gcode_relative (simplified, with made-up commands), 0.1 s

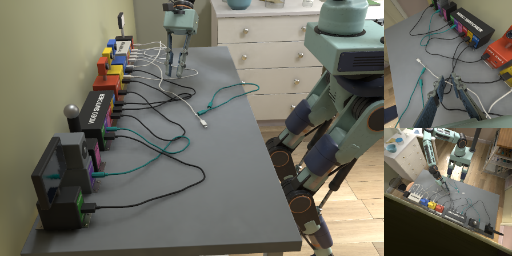R 544 47 896, 17 55 -82, 95 -30 0, 22. Base. Camera 516 1093 1313, -2 -86 -51, -100 3 -2

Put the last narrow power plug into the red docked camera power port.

G91 G1 X-7.2 Y15.2 Z-0.2 A-0.2 B-0.1 C4.3 S22.3
